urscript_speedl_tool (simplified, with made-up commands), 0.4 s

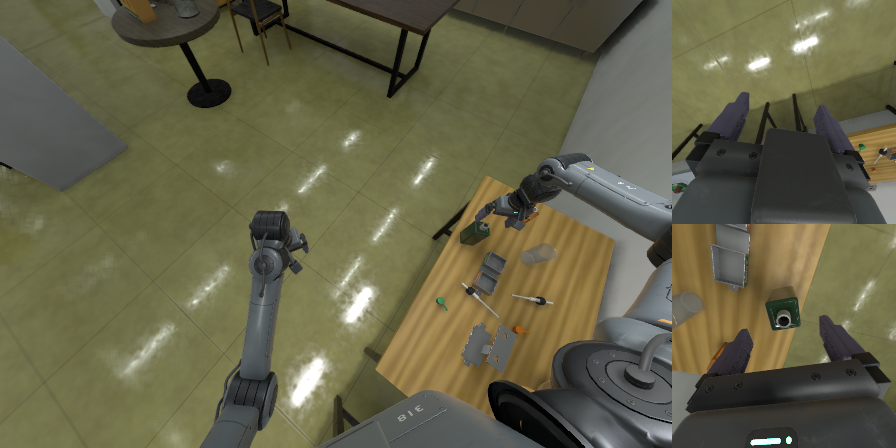R 572 734 356, 0 100 0, -98 0 22, 94. L -144 664 206, 0 100 0, 92 0 38, 94. Camera 1641, 0 91 42, 100 0 0

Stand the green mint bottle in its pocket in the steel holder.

right: speedl(in_tool([0.000, 0.001, 0.041, 0.00, 0.00, 0.00]), a=5)
right: rq_move(16)
left: speedl(in_tool([0.000, 0.000, 0.000, 0.00, 0.00, 0.00]), a=5)
left: rq_move(0)
